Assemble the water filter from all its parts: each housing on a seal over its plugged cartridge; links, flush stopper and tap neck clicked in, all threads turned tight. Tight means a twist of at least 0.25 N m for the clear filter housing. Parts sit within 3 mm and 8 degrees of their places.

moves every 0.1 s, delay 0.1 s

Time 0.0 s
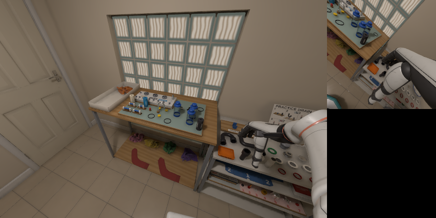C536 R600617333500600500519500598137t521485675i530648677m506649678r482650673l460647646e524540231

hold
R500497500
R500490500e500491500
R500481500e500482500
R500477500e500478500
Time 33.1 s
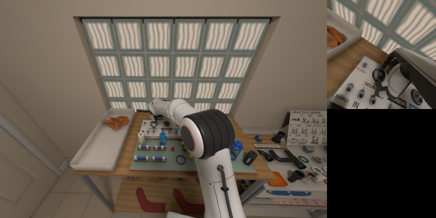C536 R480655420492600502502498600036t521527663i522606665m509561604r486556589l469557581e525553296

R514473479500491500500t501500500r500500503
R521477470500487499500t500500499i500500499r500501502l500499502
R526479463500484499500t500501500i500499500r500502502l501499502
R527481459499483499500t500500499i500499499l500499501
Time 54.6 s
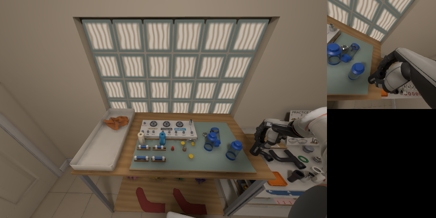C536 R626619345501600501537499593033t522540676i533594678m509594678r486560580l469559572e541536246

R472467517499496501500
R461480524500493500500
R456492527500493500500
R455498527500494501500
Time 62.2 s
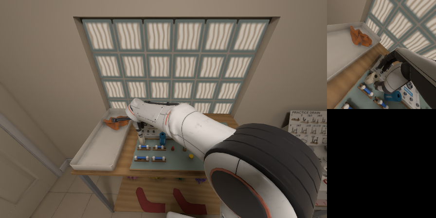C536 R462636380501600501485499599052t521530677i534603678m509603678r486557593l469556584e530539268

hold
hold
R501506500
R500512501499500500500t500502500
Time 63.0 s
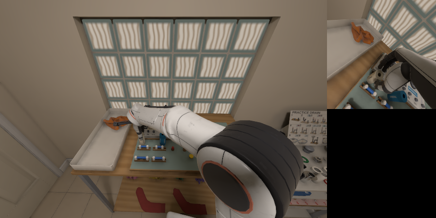C536 R462643380501600500485501599049t521532677i534601678m509601678r486557593l469556584e528540270

R501506499t500501500i500499500m500499500r500500501l501500500
Rt500498500r500500501
hold
Rt500502500i500498500m500497500
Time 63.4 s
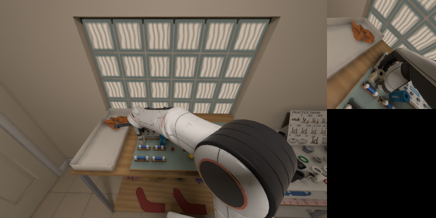C536 R462646380500600500485500599044t521535676i534599678m509599678r486557594l470556584e527541271

Rt500504500i500495500m500495500
Rm500495500
Rt500504500i500495500m500495500
Rt500499500i500499500m500495500
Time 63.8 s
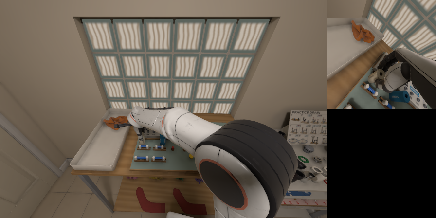C536 R462646380500600500485500599037t521537676i534596678m509595678r486557594l470556584e527541271

Rm500499500
Rt500506499i499497499m500498499r500500499l500500499
Rt501513497i499495499m500497498r500500496l500500496
Rt501509498i499496499m500498498l501500496
Rt501509498i500496499m500496498r500500496l501501496
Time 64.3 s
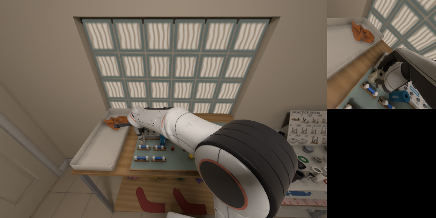C536 R462646380500600500485500599035t521538676i533594678m509593678r486557593l470556583e528541271

Ri499495499r500500496l501501496
Rt501509498i499494499m500495499r500500496
Rr499501496l500501497
R501497499t501510498r499501496l500501497
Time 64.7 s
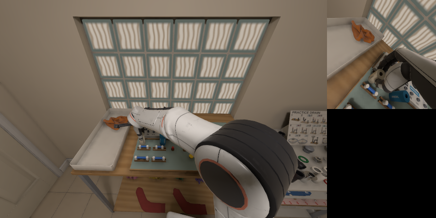C536 R462646380500600500485500599034t521539676i533594678m509593677r486557587l470557578e527541271

R501486499r499501496l500501497
R501473501t500511498i499494498m500495498r500501496l500501497
R504462508500499500500t501512497i499493498m500494498l500501497
R509460518500497500500t501513497r500502498
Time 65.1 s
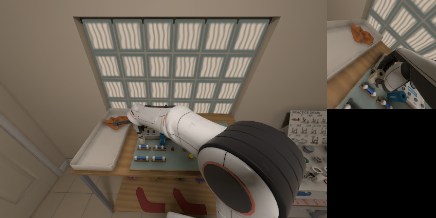C536 R462640380500600500485500599034t521539676i533594678m509593678r486558582l469558574e529540270

R516471532500496500500t501514497r500502498l500501499
R521486543500495500500
R523494549500494500500m499494498r499502499
R524494549500494500500
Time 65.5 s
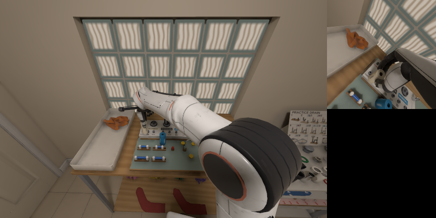C536 R468628393501600499479501598034t521539676i533594678m509593678r486560580l469559572e529541275

R524494549501494500500
R522496546501495501500
R517502533501496501500
R511507519
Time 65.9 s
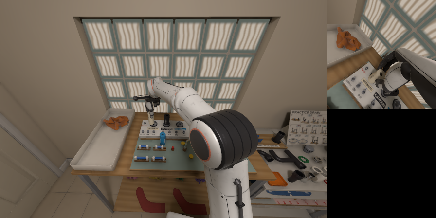C536 R478626414501600498470502595033t521539676i533594678m508593678r485561580l469560572e528548290

R505505507
R502501501502500500500
R501499499
hold
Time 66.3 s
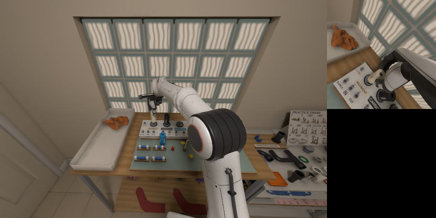C536 R480629420501600499468501595033t521539676i533594678m508593678r485561580l469560572e529550294

hold
hold
R501503499499500501500
R500508499
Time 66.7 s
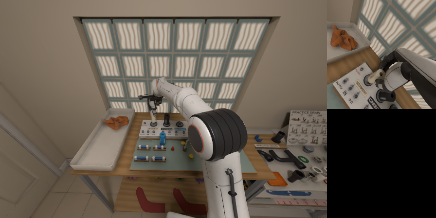C536 R480629420501600500468501595033t521539676i533594678m508593678r485561580l469560572e529550293

R500510499499500501500
R500509499
R502509499
R501509498
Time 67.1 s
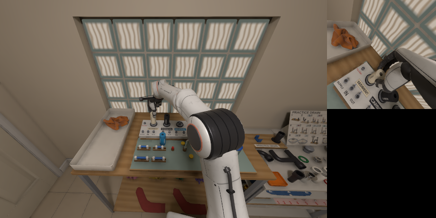C536 R480633420500600498467502595033t521539676i533594678m508593678r485561580l469560572e528551295

R501508499
R501507499
R501505498
hold
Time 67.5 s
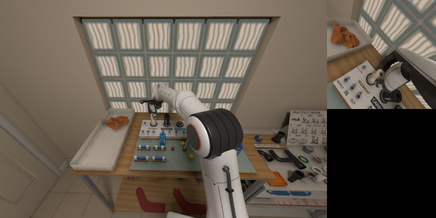C536 R480638420500600498468502595033t521539676i533594678m508593678r485561580l469560572e528552295

hold
hold
R501500499t500507499i500496499m500497499
R501501499t499500500i500499500m500499500
R501500499t500499500i500501500m500501500
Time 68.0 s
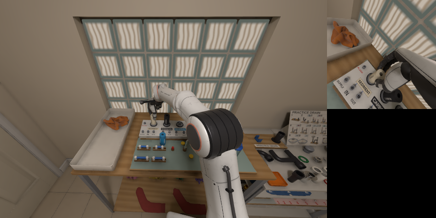C536 R480638420500600498468502595034t521539676i533594678m508593678r485561580l469560572e528552295

Rt500499500i500502500m500502500
R501499499t501499500i500503500m500503500
Rt500498500i500503500m500503500
Rt500496500i500504500m500504500
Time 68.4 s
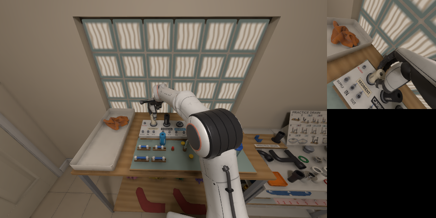C536 R480638420500600498468502595038t521537677i534597678m508595678r485561580l469560572e528552296

Rt500497500m500504500r500499502l500499502
Rr500500505l501497507
Rr500498505l501498505
R501496498r500497509l501498507
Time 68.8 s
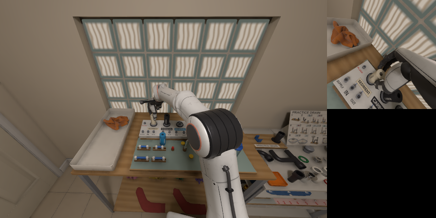C536 R480638420500600498468502595045t521534676i534600678m508600678r485560583l469557576e528552296

R501485497l501499506
R503473494500501500500t500499500i500501500m500501500r500501505
R509465482500504500500r500500503
R515465468500508499500t500498500i500501500m500502500r500500503l501499502
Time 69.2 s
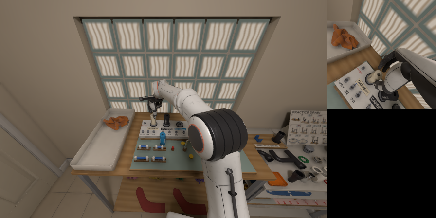C536 R481630418500600498469502595046t521533676i534600678m509600678r486558591l469556583e529550293

R519475457501511499500i500501500r500499502
R522488450500512499500t501498500i500501500
R523502448500512499500i500501500
R522511450499512499500t500498500i500502500m500501500
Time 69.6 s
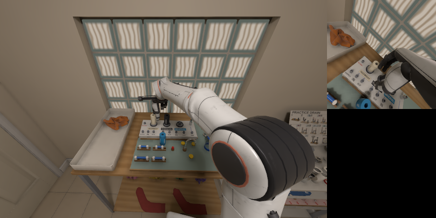C536 R490622400499600500485500599049t521531676i534602678m509602678r486558593l470555585e534541275

R520521453499511499500i500501500
R518527459499510499500t500499500
R512529473499506499500
R506525488
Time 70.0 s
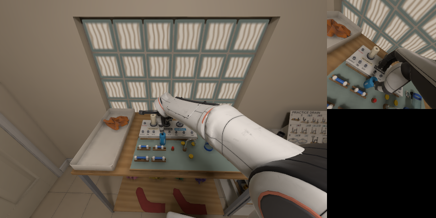C536 R497631382499600501502499600052t521530676i534603678m509603678r486558593l470555585e540537258

R502516496498500499500
hold
hold
hold
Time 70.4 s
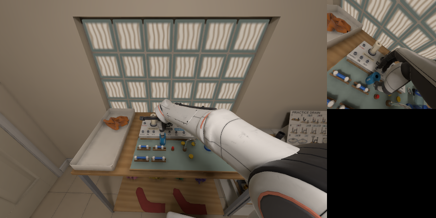C536 R498637380500600500502500600052t521530676i534603678m509603678r486558593l470555585e540537257

R502506499
R502512499t500502500i500498500m500498500
R501515499t500504500l500501499
R501515499t500502500l500501500
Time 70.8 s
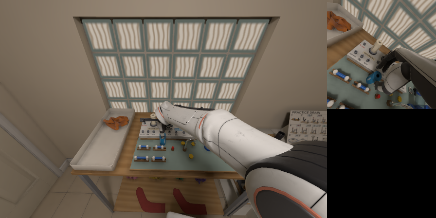C536 R498640380500600500502500600050t521531676i534602678m509602678r486558593l470555585e540537258

R501514499t500502500i500499500m500499500
R501510499t500507499i499496499m500496499r500500498l501500498
R501505499t500502500i500499500m500499500r500499500l501500500
Rt500507499i500496499m500497499r500500498l501500498
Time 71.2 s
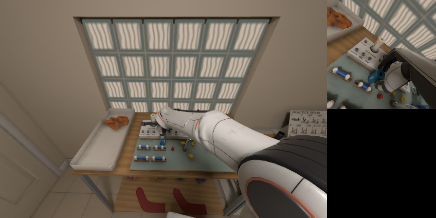C536 R498646380500600500502500600042t522536676i533599678m508599677r486558592l470556584e539537261

Rt500496501i500501501m500501501r500500502l500500501
Rt500500501i500499500m500498500
Rt500502501i500497501m500496501
R501500499t500505500i500495500
Rt500506500i500495500m500495500
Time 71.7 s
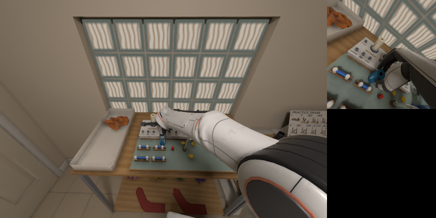C536 R498646380500600500502500600040t522536677i533598678m508597678r486557594l470556584e539537261

Rt500501500i500500499m500494500
Rt500506499i500497499m500497499r500500499
Rt501512497i499494499m500496498r500500496l501500496
hold
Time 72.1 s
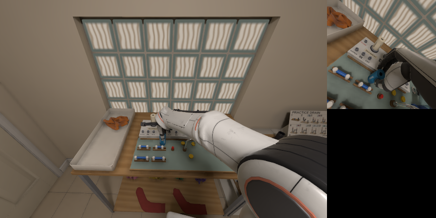C536 R498646380500600500502500600035t522538677i534595678m508593678r486557594l470556584e539537261

Rr500500496l501501496
Rt500511497i499494498m500495498r500500496l501501496
Rr500500496
Rr500501496l500501497
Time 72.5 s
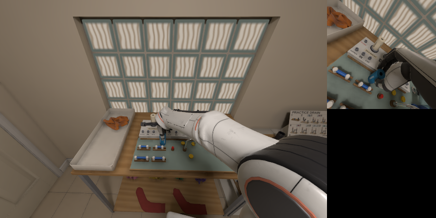C536 R498646380500600500502500600034t522539677i534595678m508594678r486557588l470557579e539537261

Rr500501496l500501497
hold
Rr500501496l500501497
R501492499
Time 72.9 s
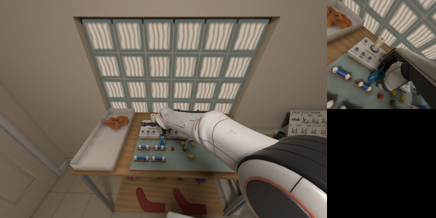C536 R498646380500600500502500600034t521539677i534595678m508593678r486558584l470558575e539537261

R501480499
R503467503t501512497r499502498l500501498
R507457508t501513497i499493499m500495498
R516458517t501515497m500494498
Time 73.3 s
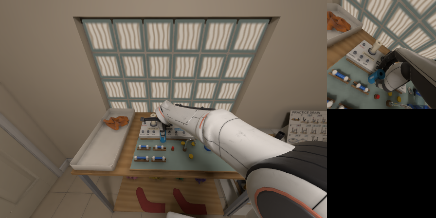C536 R499639380500600500502500600034t521539677i534595678m508593678r486559581l469559573e540537258

R526467527t501516497i499492499m500493498r500502499
R532479535t501516496
R534485538i499491498
R536490538
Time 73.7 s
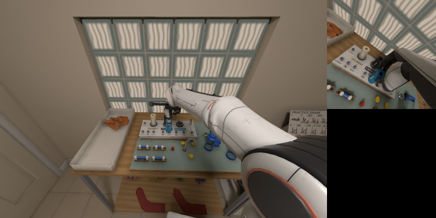C536 R510624393500600499502501600033t521540677i534595678m509594678r486561579l469560572e540537261

R536497538
R536503538
R536507538
R530510531
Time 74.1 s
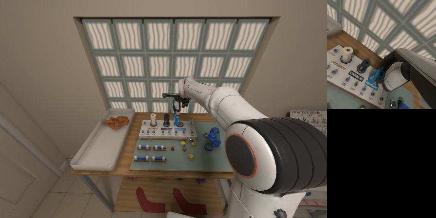C536 R526624410500600498501502600033t522540677i534595678m509594678r486561579l469559572e541540275

R519514519
R509511507502501499500
R503504501
hold
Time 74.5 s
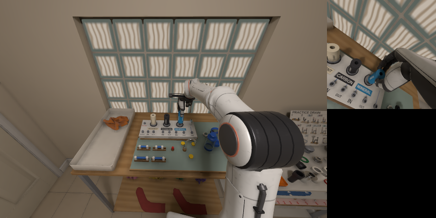C536 R533629418500600499502501600033t522540677i534595678m509594678r486561579l469559572e542544284

R500499499
hold
hold
hold
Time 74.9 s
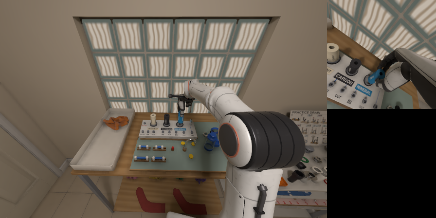C536 R533629418501600499502501600033t522540677i534595678m509594678r486561579l469559572e542544284

R500499498
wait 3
R501501499501500502500
R501503499502500503500
R501507498
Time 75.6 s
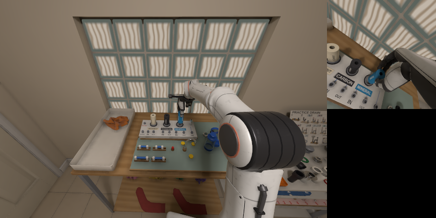C536 R532629418500600500502500600033t522540677i534595678m509594678r486561579l469559572e542544284

R501509498501500501500
R501511499
R501510499
R501509499
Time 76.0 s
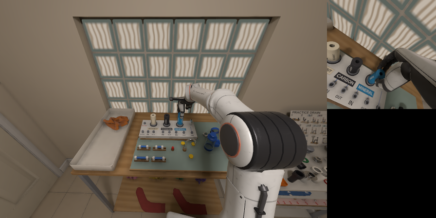C536 R532634418498600501502499600033t522540677i534595678m509594678r486561579l469559572e542544284

R501508498
R501505498
hold
Rt502515496
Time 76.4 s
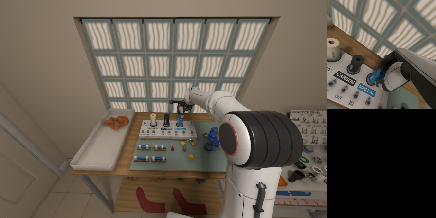C536 R532638418498600502502498600033t521540677i534595678m509594678r486561579l469559572e542544285

hold
R500500499t502511497i499493498m500494498
Rt500504499i500498499m500498499
R500501499t499500500i500501500m500501500
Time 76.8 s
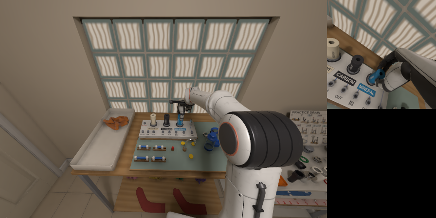C536 R532638418498600502502499600033t522540677i534595678m509594678r486561579l469559572e542544285

R501500499t499499500i500502500m500502500
Rt500498500i500502500m500502500
R501499498t500498500i500502500m500503500
R500498498t500494500i500505500m500505500r500499502l500499502
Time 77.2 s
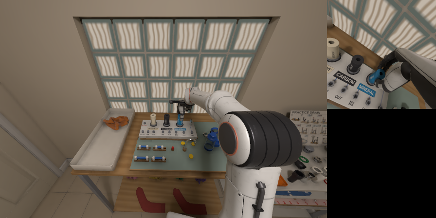C536 R532638418498600501502499600038t522538677i534597678m509596678r486561579l469559572e542544285

R500497499t500495500i500504500r500500505
Ri500501500r500499506l501497507
Rt500499500r500495507l501498504
Rr500496506l501498508
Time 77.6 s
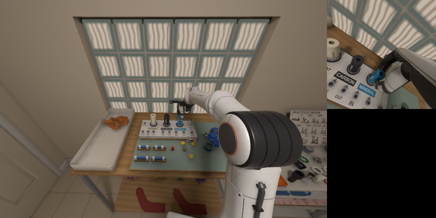C536 R532638418498600501502499600047t521533677i534601678m509600678r486560585l469557577e542544285

R501496498r500498506
R501486497r500501505l501499506
R501474495500501500500r500500503
R502468490500505500500r500500502
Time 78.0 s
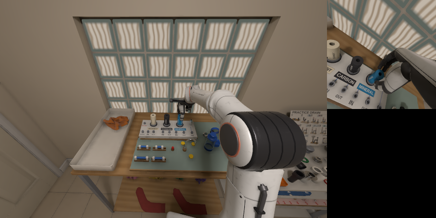C536 R532634417498600502502498600047t521532677i534600678m509600678r486557592l470556584e542544284

R503469484499509500500t500501500i500499500
R503469478499514500500m500499500
R504469473499517500500
R504469469499518499500t500501500
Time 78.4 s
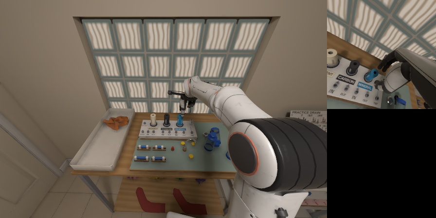C536 R534620410497600502519499598046t521533677i534599678m509600678r486557593l470555585e542541275

R505468469499518499500i500499500
R504470469498518499500t500505499i499497499m500498499r500500499l500500499
R505473469498518499500t499500500i500499500m501500500r500500501l501500500
R505479469498518499500t500504499i499498499m500498499r500500499l500500499
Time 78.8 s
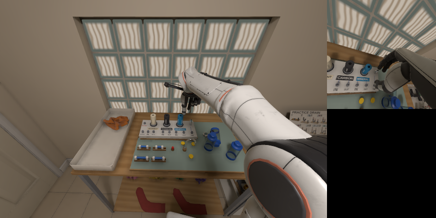C536 R536607397498600503546498589041t522536676i534597678m509599677r486557593l470555584e542537263

R505486468498518499500t500499500i500500501m500499500r500500501l500500501
R505493469497518499500t501505499i500498499m500498499r500500499l500500499
R505498469497519499500t500499501i500500501m500499501r500500501l500500501
R505505469498519499500t500504500i500498500m500499500r500500499l500500499
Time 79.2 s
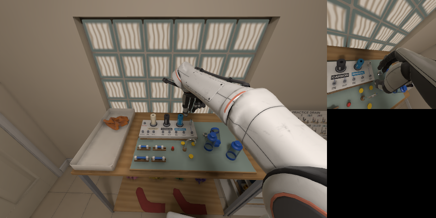C536 R538601384499600503569499572038t522538676i534596678m509597677r486557593l470555584e542536254

R505510469498518499500t501510498i499495499m500495499r500501496l501501497
R505516468497518499500t500499500i501500500m500499500r500500501l501500500
R505520468497518499500t500497501i500501500
R505523469498519500500r500500503
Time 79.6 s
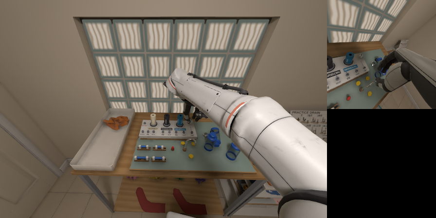C536 R540605372500600502585499553029t522544675i533593677m509594677r486557591l470556582e543536250

R505524471498519500500l500500501
R504527474498518500500
R503529478498517499500
R504538480498512499500
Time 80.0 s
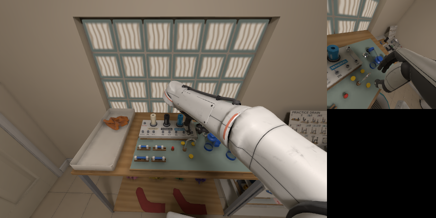C536 R542617359500600502597500524037t521537677i533595678m509596678r486557594l470555585e544536248

R503547483498506500500
R502552489
R501553495499501500500
R501550498
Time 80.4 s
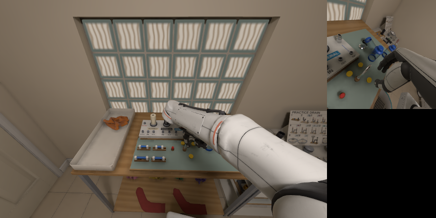C536 R543635353500600500599500515037t522537677i533595678m509596678r486557594l470555585e543536251

R501545498
R501531498
R500516499
R500506499
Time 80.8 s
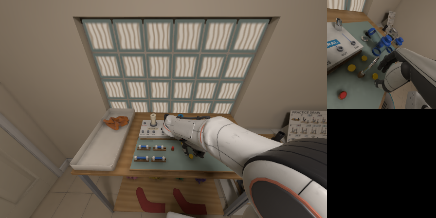C536 R543655353501600499599499515037t522537677i533595678m509596678r486557594l470555585e540537260

hold
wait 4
R501499500
R501499501
hold
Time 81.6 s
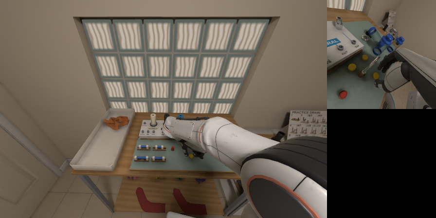C536 R543656353501600500599499515037t522537677i533595678m509596678r486557594l470555585e539537261

hold
hold
R501507500t500503499
R501514501500500501500t500507499i500498500m500498500r499500498l500500498
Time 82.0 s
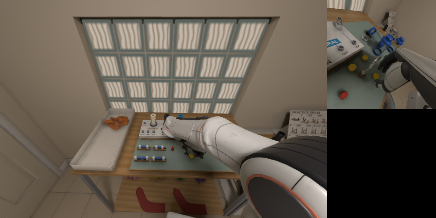C536 R543656353501600500599499515037t522537677i533595678m509596678r486557594l470555585e539537261

R501515500t500501500i500501500m500501500r499500500l500500499
R501512500t500504499i500498499m500498499r500500499
R501507499t500498500i500499500m500498500r500500501l500500501
Rt500503500m500498500
